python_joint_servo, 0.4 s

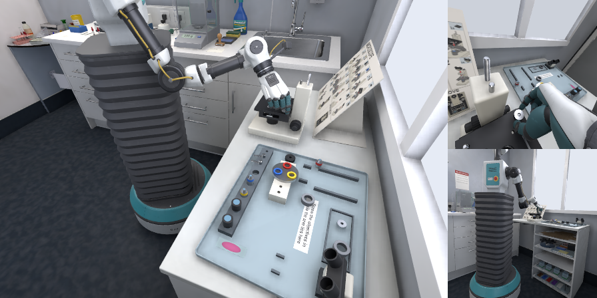R joints 19 12 86 -24 -83 87, 525 -408 955, 34 3 -94, 10 -100 0, 15, tips 14 26 124, 16 65 125, 7 45 63, -10 43 56, -22 42 51. Torso joints 449. Base. Camera 207 -1083 1382, 11 76 -65, 99 -16 -3
arm.servo_j([0.340, 0.206, 1.509, -0.410, -1.454, 1.525])
arm.gripper.move(0.015)
arm.move_thumb(0.014, 0.026, 0.124)
arm.move_index(0.016, 0.065, 0.125)
arm.move_middle(0.007, 0.045, 0.063)
arm.move_ring(-0.010, 0.043, 0.056)
arm.move_little(-0.022, 0.042, 0.051)
torso.move(0.449)
base.move(0.000, 0.000, 0.000)

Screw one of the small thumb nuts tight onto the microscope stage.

arm.servo_j([0.200, 0.525, 1.662, 0.357, -1.143, 0.801])
arm.gripper.move(0.014)
arm.move_index(0.016, 0.066, 0.125)
arm.move_middle(0.007, 0.044, 0.066)
arm.move_ring(-0.010, 0.042, 0.058)
arm.move_little(-0.021, 0.042, 0.052)
